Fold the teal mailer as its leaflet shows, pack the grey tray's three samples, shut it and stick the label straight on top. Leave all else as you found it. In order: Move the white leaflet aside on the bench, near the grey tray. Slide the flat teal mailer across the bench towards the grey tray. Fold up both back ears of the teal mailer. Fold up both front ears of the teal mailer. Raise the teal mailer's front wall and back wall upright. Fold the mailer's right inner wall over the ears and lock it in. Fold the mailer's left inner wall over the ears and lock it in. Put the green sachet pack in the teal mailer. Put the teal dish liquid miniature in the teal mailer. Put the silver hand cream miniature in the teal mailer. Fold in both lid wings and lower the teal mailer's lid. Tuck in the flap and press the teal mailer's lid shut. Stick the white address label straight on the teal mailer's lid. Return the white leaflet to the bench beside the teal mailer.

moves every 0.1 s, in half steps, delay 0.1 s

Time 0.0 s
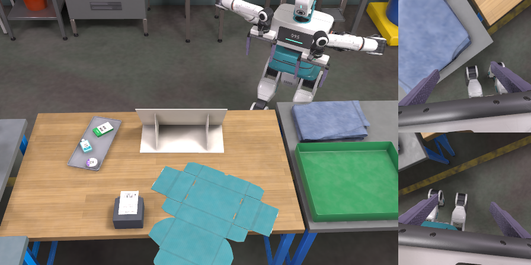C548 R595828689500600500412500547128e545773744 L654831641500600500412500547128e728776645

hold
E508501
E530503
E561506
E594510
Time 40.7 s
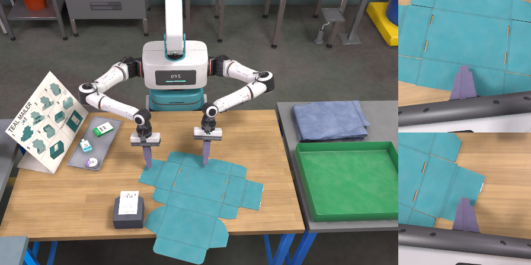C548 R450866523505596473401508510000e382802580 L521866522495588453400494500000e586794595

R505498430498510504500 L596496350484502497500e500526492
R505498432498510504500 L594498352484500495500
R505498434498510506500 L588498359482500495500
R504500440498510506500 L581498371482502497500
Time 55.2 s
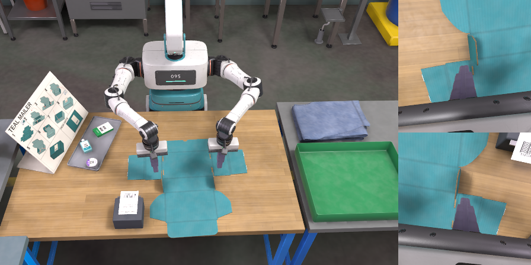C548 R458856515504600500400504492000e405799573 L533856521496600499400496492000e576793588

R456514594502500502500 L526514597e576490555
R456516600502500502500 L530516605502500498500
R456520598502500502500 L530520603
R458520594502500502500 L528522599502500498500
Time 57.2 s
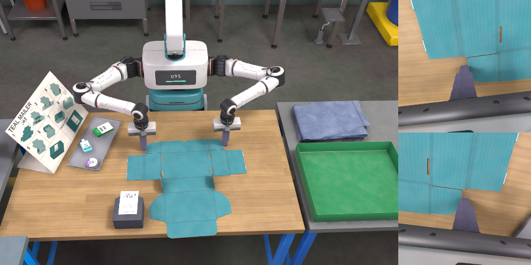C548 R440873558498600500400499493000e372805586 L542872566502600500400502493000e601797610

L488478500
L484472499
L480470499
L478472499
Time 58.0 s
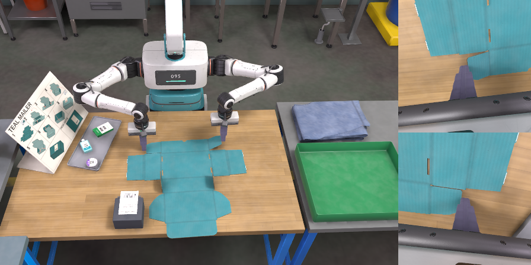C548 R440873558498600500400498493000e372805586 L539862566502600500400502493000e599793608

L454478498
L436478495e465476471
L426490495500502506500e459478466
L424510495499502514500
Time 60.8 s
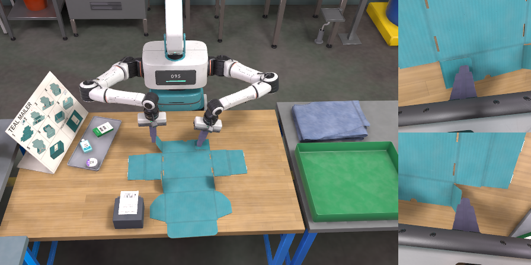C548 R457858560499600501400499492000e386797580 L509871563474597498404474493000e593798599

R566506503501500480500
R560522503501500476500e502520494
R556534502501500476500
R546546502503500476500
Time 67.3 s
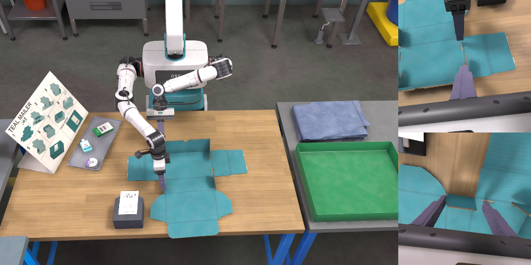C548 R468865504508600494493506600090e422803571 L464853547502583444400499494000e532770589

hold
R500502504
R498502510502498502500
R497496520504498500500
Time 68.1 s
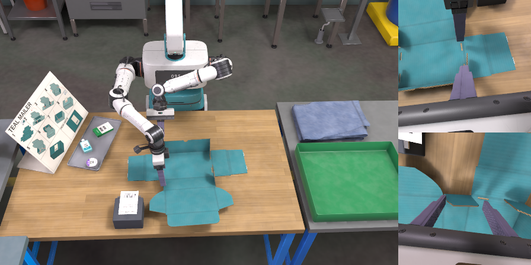C548 R467859509509599494493507599091e414800572 L464853547502583444400499494000e532770589

R494486554516498499500e478484505 L502526504
R494494556516500499500
R494500556512500496500
R494510556
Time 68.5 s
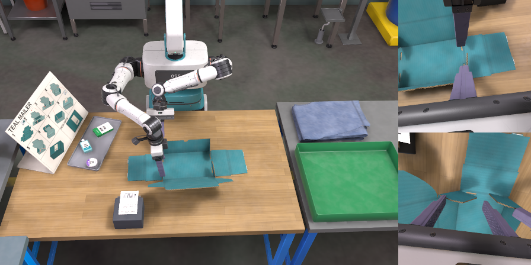C548 R466854519512599497492504600090e406795574 L464853548502583444400499494000e532770589

R494516554510500498500
R494522546510500498500
R493528536510500498482
R491532528
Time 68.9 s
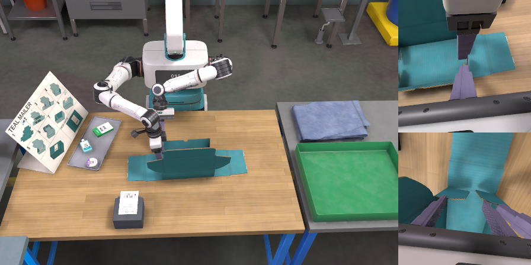C548 R466854528515599498492503600089e397795576 L463853548502583444400498494000e532770589

R489536522 L504526500504498496500
hold
R491530514
hold
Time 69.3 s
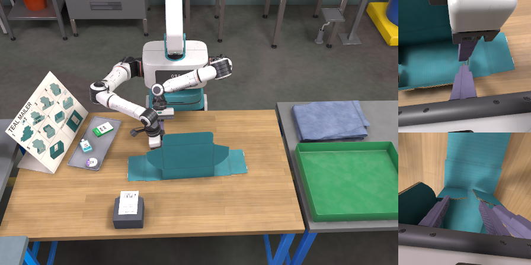C548 R465855529516599496492505600073e395796576 L463853548503583444400499493000e532770589

hold
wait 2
R493530514 L505500520
R495532516 L512478543506500496500
L540474548516500499500
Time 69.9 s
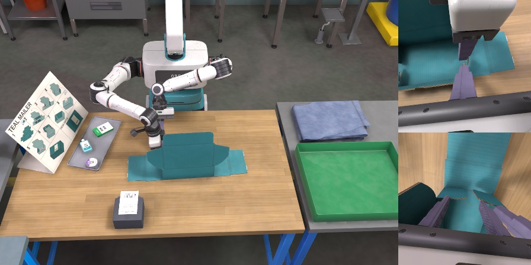C548 R465855529516599496492505600073e395796577 L464852551503584445400500493000e533768591

R495534516514500505504 L570484549530500501500
L602496542536500501500
R495534518 L623500535534500501500e634516513
L623504523530498501500e627522521
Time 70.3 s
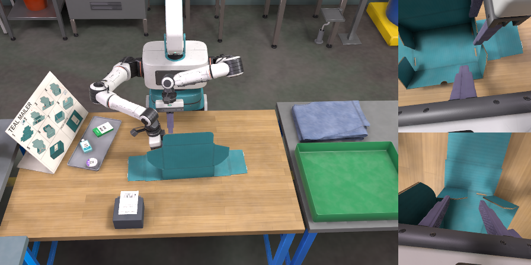C548 R465855529516599495492506600073e394796577 L481848561502593463400500493000e557769592

R495536518 L616506511526498501500e613530525
L612514501524500501500e601536528
L612518499522500499500
L610522497520500499500
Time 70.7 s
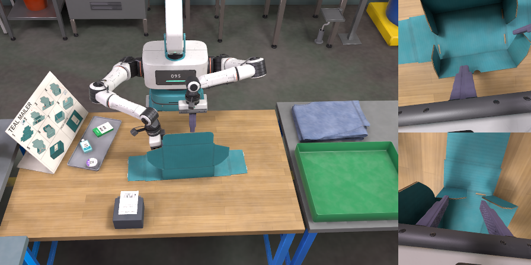C548 R465855530515599495492506600078e394795577 L507850563500598481400499493000e581777599

R495536516 L608524492522500501500
L607524488522500501500e559540534
L607524486520500499500e547532534
L611524471e543532534
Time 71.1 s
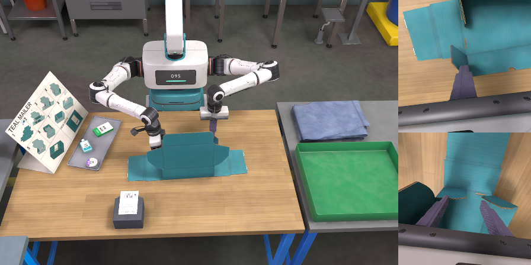C548 R465855530515599495492506599079e394796577 L531854562499600497400499493000e595787607

L618526455e541534534
L621528439e529530523
L615528427500500498500
L595532428
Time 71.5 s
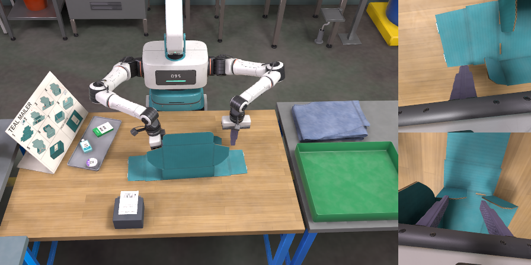C548 R465855530515599495492506600079e394795577 L557860551499600500400499493000e601794612

L569538437
L538544452
L515550469
L501540482
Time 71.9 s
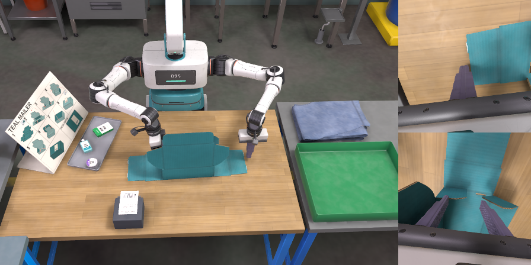C548 R465855530515599495492506599078e394795577 L570869540499600501400499493000e600798608

L496522492
L496508496
L498504498
hold
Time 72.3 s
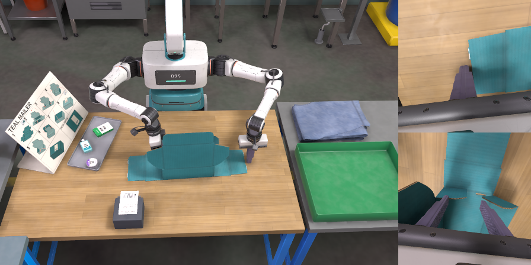C548 R465855530515599495492506600078e394795577 L570873539500600500400500493000e600799607

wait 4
L498502498
hold
hold
L500502498
hold
L494488506
L481464523
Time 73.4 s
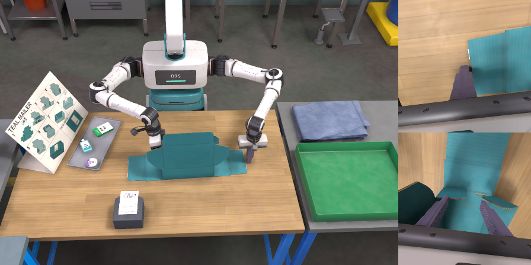C548 R465855530515599495492506600078e394795577 L569872539500600500400500493000e600799607

L454448544500498500500e507474520
L417450561e499468514
L387460565e488470498
L369468559502498500500e469466475
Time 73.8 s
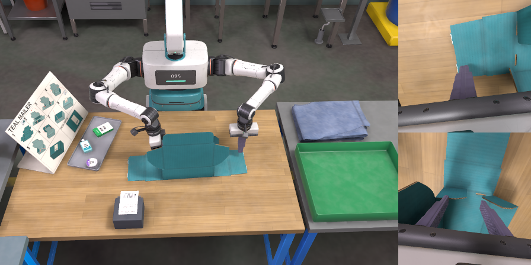C548 R465855530515599495492506600078e394796577 L553861552500600499400500492000e600793610

L378476535e454466458
L404484502e448474454
L425486477
L439482463
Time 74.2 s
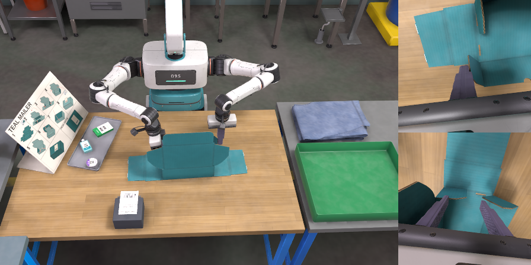C548 R465855530515599495492506600078e394796577 L531857554501600500400501491000e589786601

R496528508 L445486472502500506500
R496514492 L444500492499500516500
R499504476 L446514510497500522500
R502500462510500502500 L447526526497500524500
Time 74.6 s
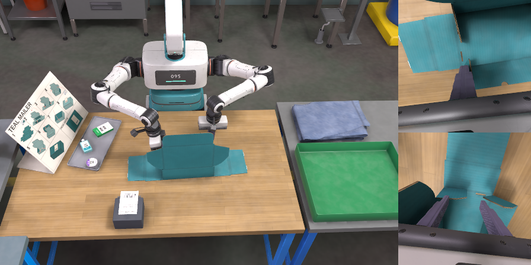C548 R465854527515599499492503600077e398796576 L519856552491600499401491491000e585787597

R502504458506500504500 L453538534499500524500e527522513
R504508456504500504500 L464546537499500524500
R506514454504500504500 L477548531499500518500
R506516452504500504500 L487546521
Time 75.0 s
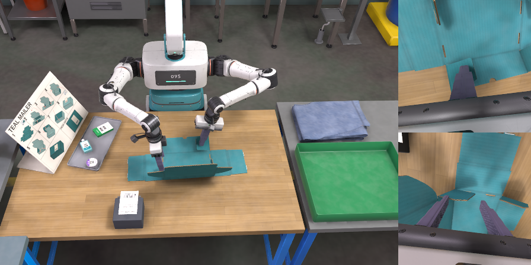C548 R466853517512599500492501600077e409796573 L510865559475597498404475492000e591793600

R485512463 L491540514
R449502478502498502500 L494534508
R424494505498482504460 L494526504
R420492541496452510460
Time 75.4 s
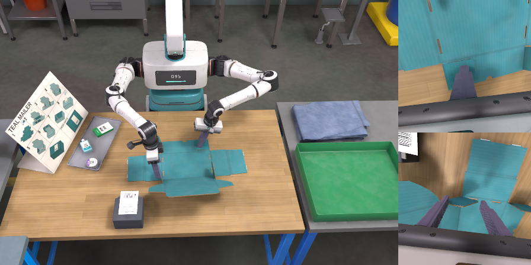C548 R457854513510600501486500599077e408797573 L510871562475597498404475492000e592796599

R441498564496434510460
R469502571498430506500
R489502572500432504500e447490522
R495504572500434502460e455496518
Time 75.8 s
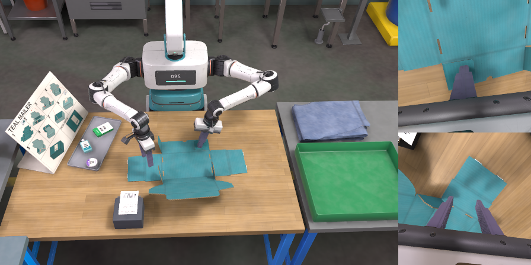C548 R449853528504600500439502579037e391795578 L510871562475597498404475492000e592796599

R495508570500434502463e461500516
R495510568500434502500e467502515
R497510568500434502500e469510513
R497512566500434502500e476508511
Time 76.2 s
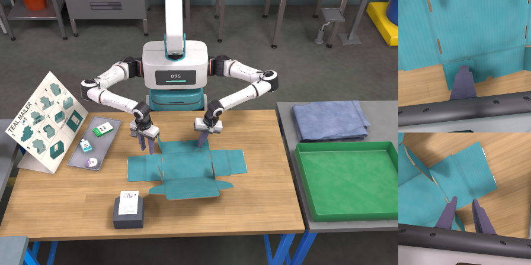C548 R448855544502600500408502540016e382796582 L510871562475597498404475492000e592795599

R499516564500434504500
R501516562500434504500
R500514546502448502500
R499508520502476500500
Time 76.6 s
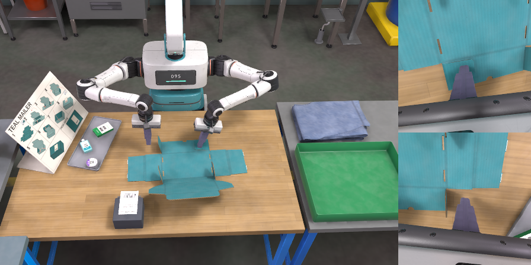C548 R448858557499600499400499494000e378797584 L510871562475597498404475492000e592795599

hold
hold
hold
hold
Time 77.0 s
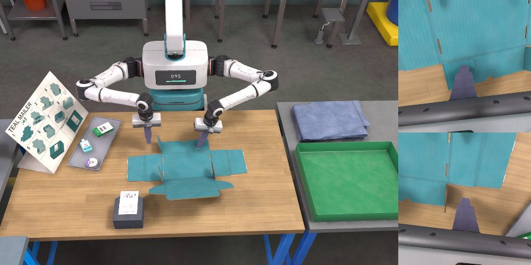C548 R448858557500600500400500492000e378798584 L509871562475597498404475492000e592795599

hold
R500502498
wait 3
R524500501
R548498504
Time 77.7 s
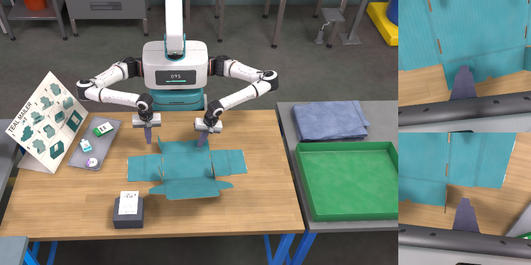C548 R450858557500600500400500492000e380797583 L509871562475597498404475492000e592795599

R554498504500498500500
R548500504500498498500
R550504504502500490500
R556510504503500480500
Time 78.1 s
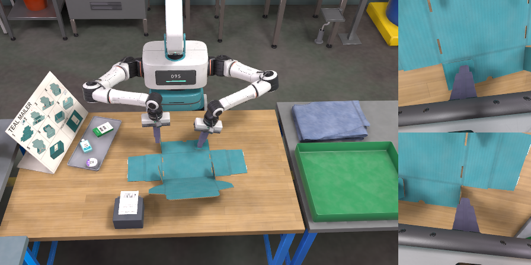C548 R461858558502600500400502491000e388797579 L509871562475597498404475492000e592795599

R556522504501500476500
R554534504501500476500e496528496
R544546504503500476500e492536498
R532552501503500478500e484540501
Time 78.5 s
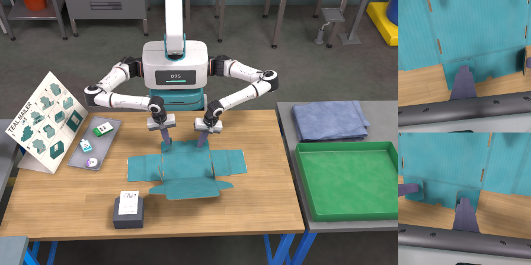C548 R473865559520598502402520491000e387804578 L509871562475597498404475492000e592795599

R518546501
R508532500500500496500
R504518500
hold
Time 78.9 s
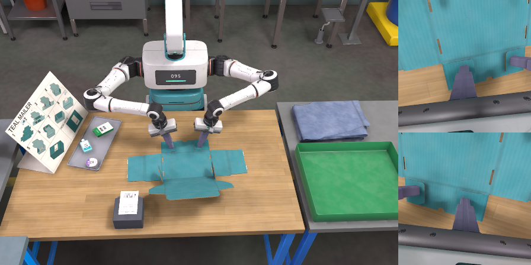C548 R475871559525597502404525491000e386808578 L509871562475597497404475492000e592795599

R502514500
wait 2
R502510500
R496486500500500504500
R486456497500500508500
R470438495500500512500
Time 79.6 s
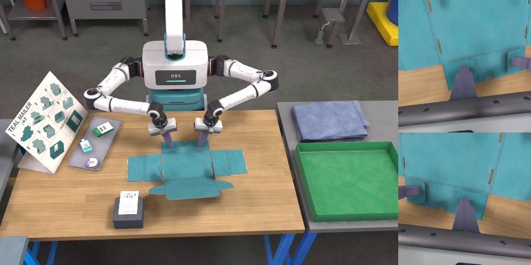C548 R474866559522597502403522491000e386805578 L509871562475597498404475492000e592795599

R454440494499500516500
R434454493499500518500
R424468487499500518500
R434486459499500516500
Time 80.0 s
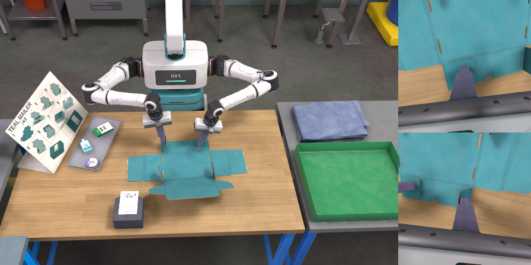C548 R461856558510600501401510491000e383798581 L509871562475597498404475492000e592795599

R451502428499500514500
R468510403500500510500e529496487
R483510389498500508500
R493508380498500506500
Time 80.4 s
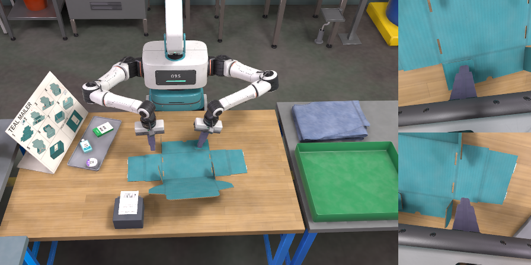C548 R453856538502600501400502491000e389798578 L509871562475597498404475492000e592795599

R501510378498500504500
R513508390
R524506405498500502500
R533502437
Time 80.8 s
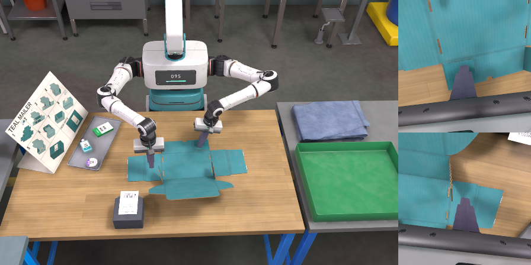C548 R455857515500600502400500491000e409800572 L509871562475597498404475492000e592795599

R541496480
R540488510
R533482523
R535488517498500494500
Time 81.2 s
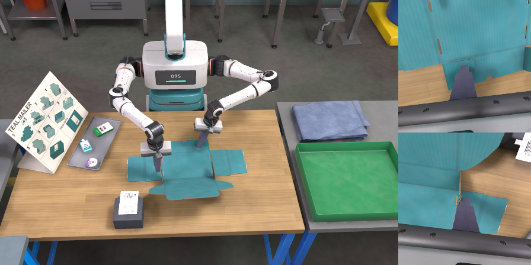C548 R463855515500600501400500491000e416799572 L509871562475597498404475492000e592795599

R546500500501500484500
R553518482503500478500
R553530470503500476500
R547540466501500476500
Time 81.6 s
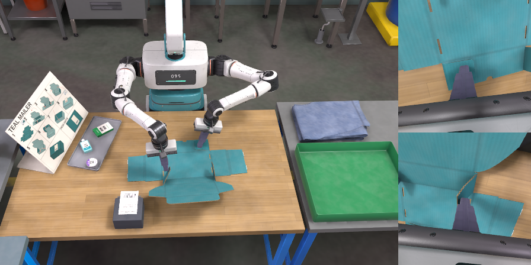C548 R473858512514599502401514491000e421802571 L509871562475597498404475492000e592795599

R536548463501500478500
R523548469501500484500
R515544477
R509538484
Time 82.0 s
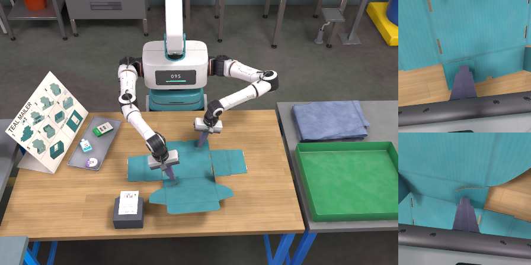C548 R479867506525597503404525492000e429809571 L509871562475597498404475492000e592795599

R508534490
R506524494
R506514498
hold
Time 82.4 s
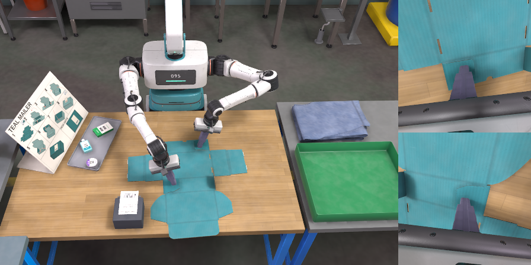C548 R480871505525597502404525492000e433810572 L509871562475597497404475492000e592795599

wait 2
R504508498 L496508500
R500486504500500500500 L498486496502500500500
R491458514500500502500 L504460488502500498500
R479436527500500510500 L517438475500500490500
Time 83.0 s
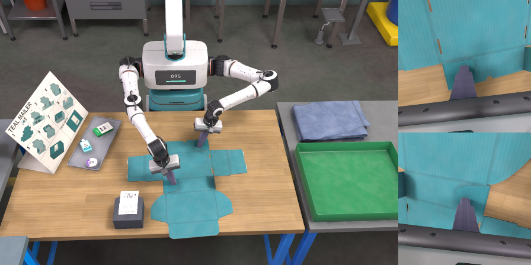C548 R479869506524597502403524492000e428808571 L510869561476597498403475491000e591794599

R468432537497500516500 L529432465501500484500e476458495
R457444534497500518500 L542442464501500482500
R445454530499500516500 L551454470503500482500
R449456524501500514500 L549454478503500486500
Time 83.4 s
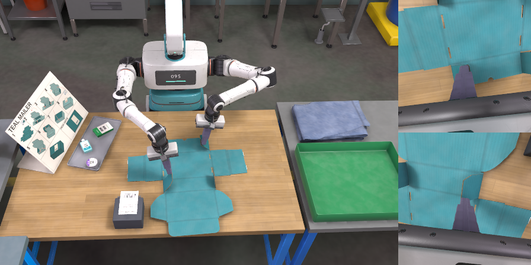C548 R471855513513599500401513492000e417800572 L517855554487599499401487491000e587787598

R461454526502500512500 L537452479500494490500
R484458559501500514500 L523460471502470494500
R504470596499500514500 L514472461504446498540e478478493
R519486611500500510500e455474514 L508486458504434498540
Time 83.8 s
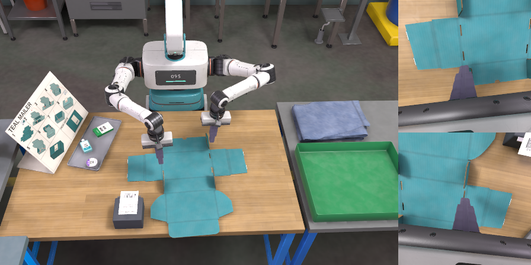C548 R465846523503600500400503492000e408793574 L524846548493600500403493476000e584783598

R529496615 L504494458504432500540
R541504614 L502500460504432500540
R552506610 L504502460504432500540
R558506600 L502502462504432500540
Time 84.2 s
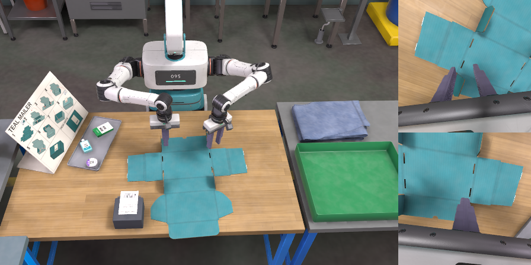C548 R472845548499600499400499492000e404790576 L525844539493600500428495430061e579781595

R562508589 L501502464504432500500e473492487
R565512575 L499502464504432500500e472490489
R569514565 L497500464504434500500
R574518557 L497500468504434500500
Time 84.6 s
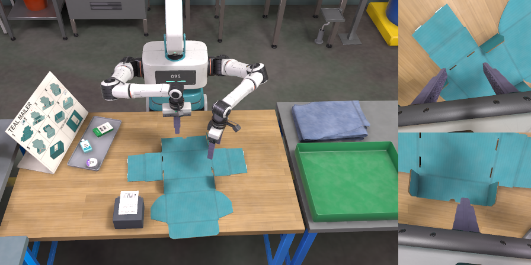C548 R486847566499600499400499492000e414789575 L525844531493600500473498404091e572780592

R580522551 L497500470504436500500
R584526542e580500505 L497500482502460500500
R583528531
R551518518
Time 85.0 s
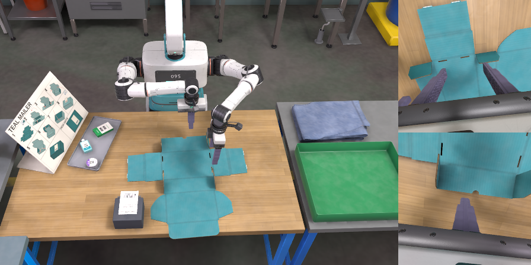C548 R504852577499600500400499492000e431789576 L524845526493600500510501400091e568780590

hold
hold
hold
hold
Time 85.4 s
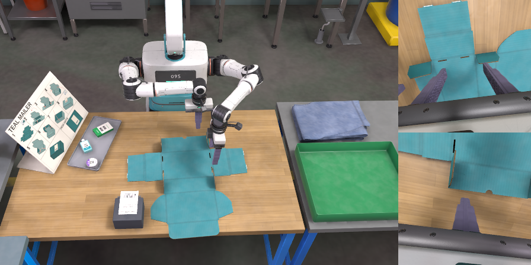C548 R508853578500600500400500492000e433789576 L524844526493600500509500400091e569780590

hold
hold
R500498500 L502500502
hold
hold
